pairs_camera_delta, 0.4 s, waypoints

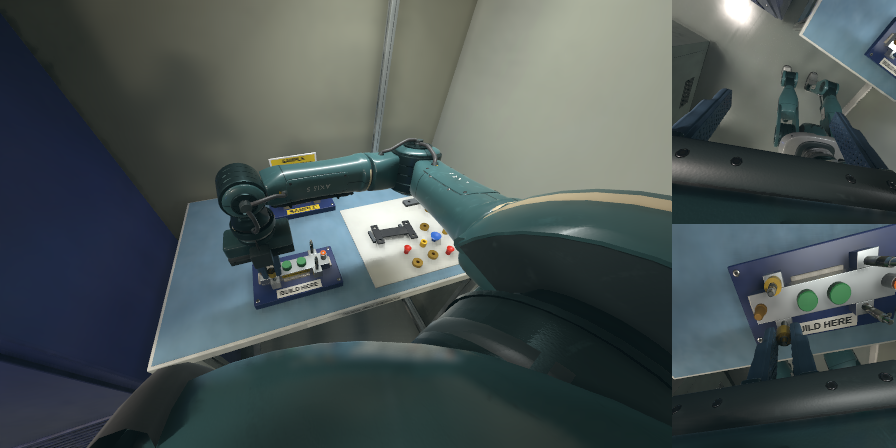R -135 98 468, 0 70 72, 95 -22 21, 15. L -332 84 114, 0 70 71, 82 -40 40, 110. Base. Head -34 46. Camera 476, 0 -70 -71

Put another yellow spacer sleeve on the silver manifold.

R: position x=+0 y=+7 z=+8 rotation rx=-0.1 ry=+0.5 rz=+0.4 grip=-15 | base forward=+0 left=+0 turn_left=+0.0 | head pan=+0.1 tilt=-0.1
